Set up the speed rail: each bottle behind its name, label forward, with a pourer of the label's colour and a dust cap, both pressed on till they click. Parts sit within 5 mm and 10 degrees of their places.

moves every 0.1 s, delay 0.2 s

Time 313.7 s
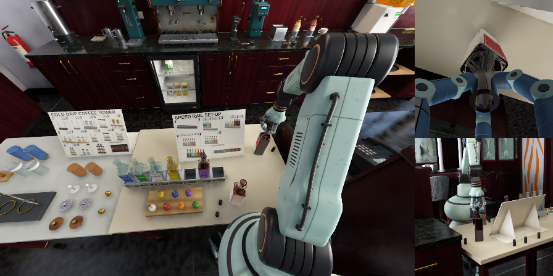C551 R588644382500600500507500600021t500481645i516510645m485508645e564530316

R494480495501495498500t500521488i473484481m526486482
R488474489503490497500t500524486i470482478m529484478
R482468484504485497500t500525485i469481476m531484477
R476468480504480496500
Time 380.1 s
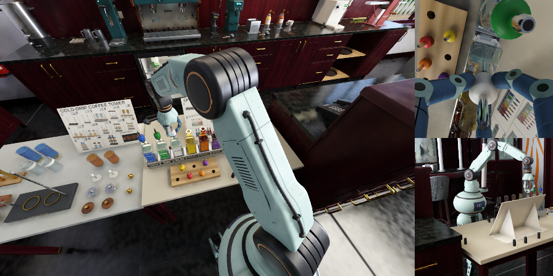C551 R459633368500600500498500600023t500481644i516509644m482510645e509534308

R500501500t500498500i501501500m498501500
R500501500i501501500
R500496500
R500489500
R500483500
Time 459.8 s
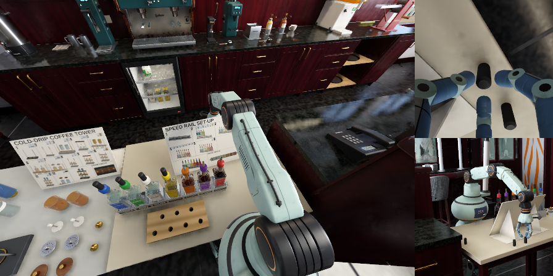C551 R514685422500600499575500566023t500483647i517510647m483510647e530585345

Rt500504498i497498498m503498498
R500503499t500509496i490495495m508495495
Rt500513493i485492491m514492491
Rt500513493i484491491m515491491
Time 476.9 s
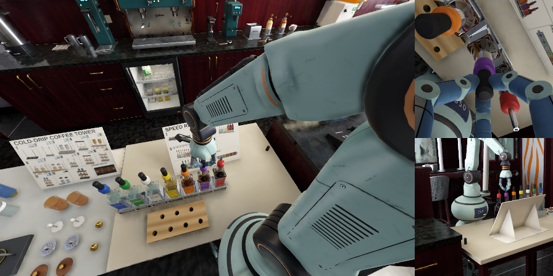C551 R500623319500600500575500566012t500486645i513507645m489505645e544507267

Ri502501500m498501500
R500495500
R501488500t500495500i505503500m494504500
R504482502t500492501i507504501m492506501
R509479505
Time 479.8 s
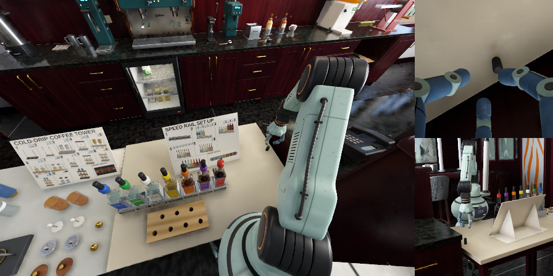C551 R600669383500600499579501561036t500474647i523513646m478512646e574545328

R502511501
R500504500
hold
hold
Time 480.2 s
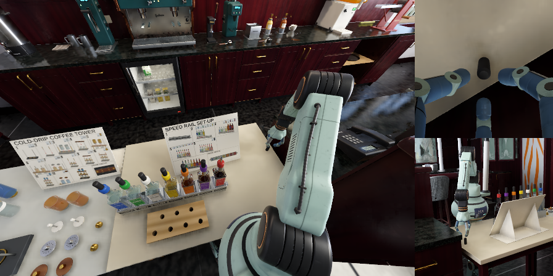C551 R605679386500600500579500561036t500474647i523513646m478512646e578554332

R500507500
R499514500t500506500i495497501m504498501
R499520500t500513500i490494501m510495501
R500521500i490494500m510494500
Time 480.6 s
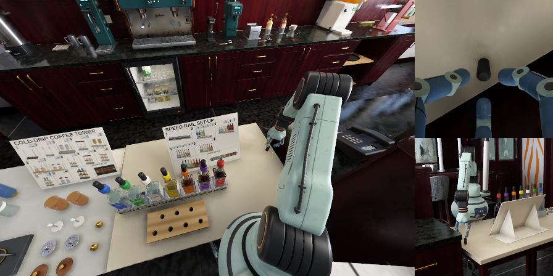C551 R605681386500600500579500561036t500474647i523513646m478512646e578555333

R500517500t500503499i496498498m504498498
R500511501t500507497i491495495m509495495
R500506500t500511495i486492493m513493493
Rt500514494i483490491m516491491
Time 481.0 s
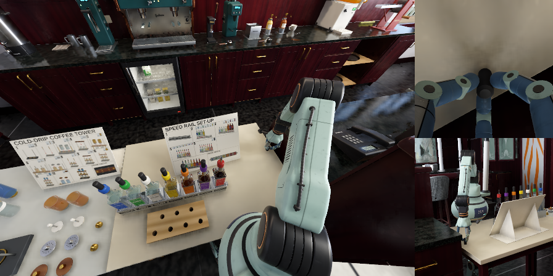C551 R604689386500600500579500561017t500484647i515508646m486508646e579560335

Rt500512494i484491492m516491492
hold
R500500499i485492492
R500495499m516491491
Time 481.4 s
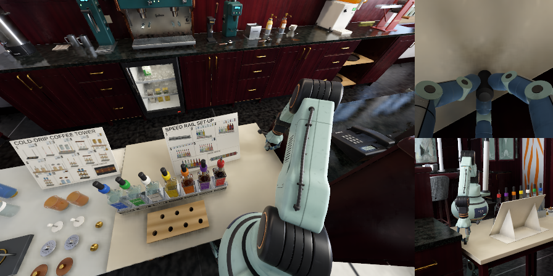C551 R605690386500600500579500561012t500487646i513507645m487507645e579561336

R499487499
R494474496
R487463491
R478455485
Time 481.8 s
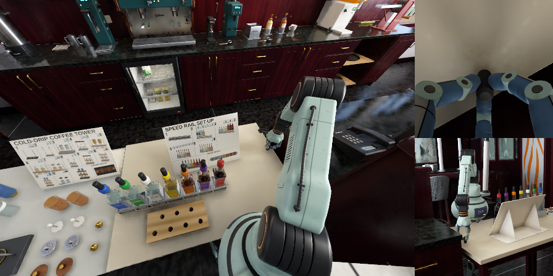C551 R604686385500600500579500561012t500487646i513507646m487507646e579559335

R471452479
R466455475
R462458473
R460460472i484493491
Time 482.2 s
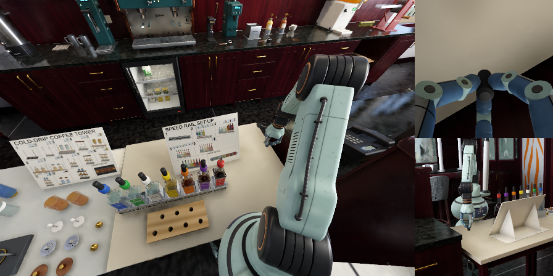C551 R594667378500600501579499561012t500487646i513507646m487507646e572542326

R460460472
R461460472
R461460472
R460460472
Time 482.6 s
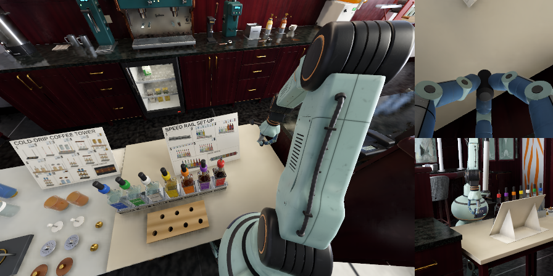C551 R577649366501600501579499561012t500487646i513507646m487507646e560525311

R459460471
R458463470
R457467469
R455470469
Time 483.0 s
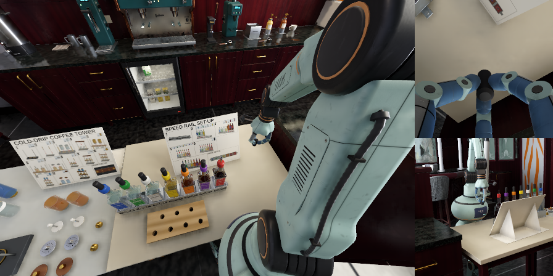C551 R560632354501600501579499561012t500487646i513507646m487507646e551513291

R454473468
R453475467
R452476466
R455480469
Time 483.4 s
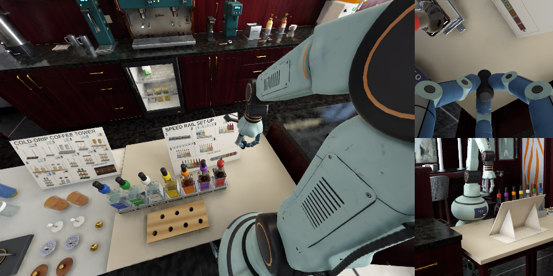C551 R541620339501600501579499561012t500487646i513507646m487507646e546508270

R459484472
R470492480
R481498487
R491500494
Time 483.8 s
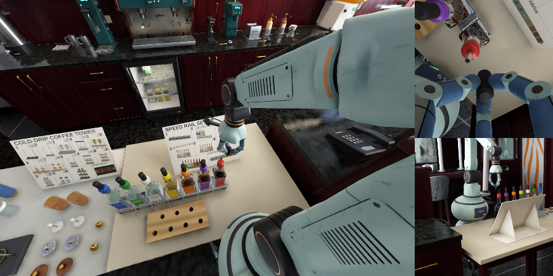C551 R522612326501600501579499561012t500487646i513507646m487507646e550506257

hold
hold
hold
R498501500t500518490i476489484m525486483
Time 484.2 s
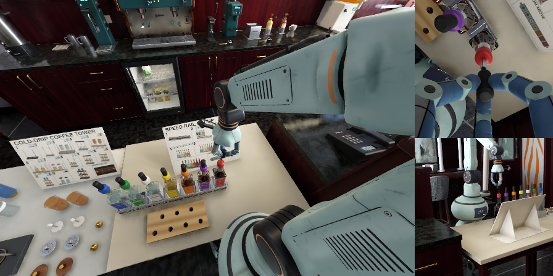C551 R519612324500600500579500561012t500487646i513507646m487507646e551506255

R497502501t500524485i469484476m531482474
R497502501m532482474
R498502500
R499503500i470485477
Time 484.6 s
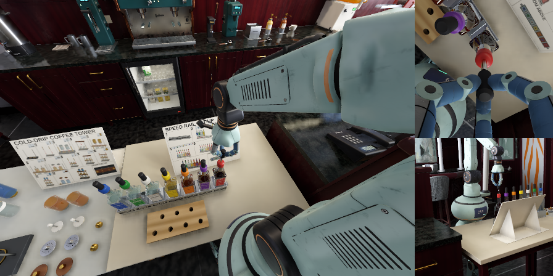C551 R518612324500600500579500561011t500488646i512507645m487507646e551506256

R500505500
R500508500
R500511500
R500514500
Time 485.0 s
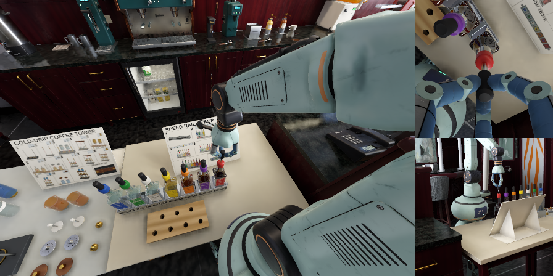C551 R518613324500600500579500561011t500488645i512507645m487507646e550506257

R500518500
R500520500
R500521500
R500517500
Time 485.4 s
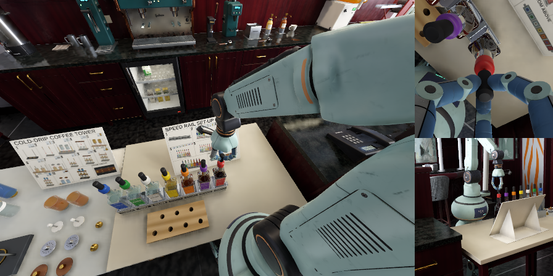C551 R518621324500600500579500561011t500488645i512507645m487507646e548506261

R501515499t500524485i471483477m531483476
R501515499
R501513499
R501506499
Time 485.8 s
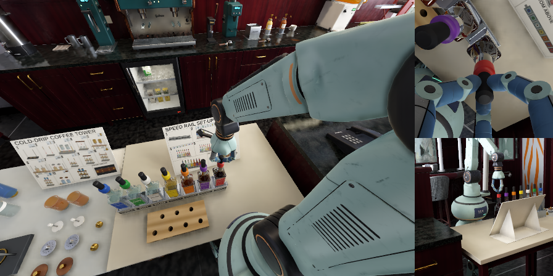C551 R517624325499600501579500561010t500488645i512506644m487507645e547507264

R501501499
R501497499
R501495500
R501495500
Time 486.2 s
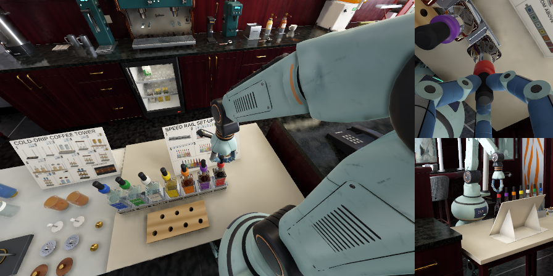C551 R518624324500600500579500561010t500488645i512505644m487507645e547507264

Rm532482475
hold
hold
R499499500t500513493i483492490m517490490
R500501500t500501500i499500500m501500500
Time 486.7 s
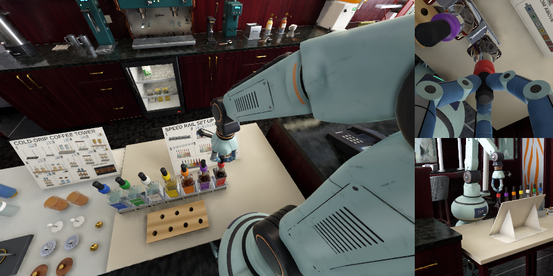C551 R518623324500600500579500561011t500488645i512505645m487508645e547507263

Rt500498500i502501500m498501500
R500498500t500496500i503502500m497502500
R500492500t500497499i503501499
R500483500t500501499i499500499m501500499
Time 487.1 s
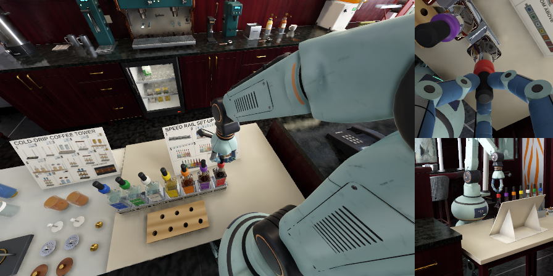C551 R518623324500600500579500561016t500485646i514506645m485509646e547507263

R500478500t500488500i510506501m491505500
R500475499t500476501i520513502m480511501
R501468493t500475501i521514502m480511501
R503461486
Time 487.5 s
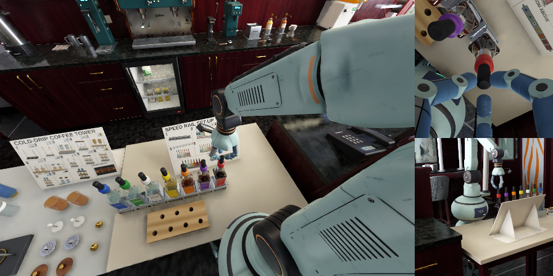C551 R518616324500600500579500561027t500479646i519509645m481511646e549506259

R507462473
R509469465t500498500
R508481469m499501500
R505491478
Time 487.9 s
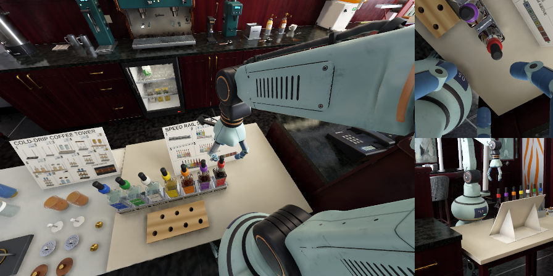C551 R519602318500600501579500561067t500458647i536520647m464521647e556507245

R502497490
hold
hold
hold
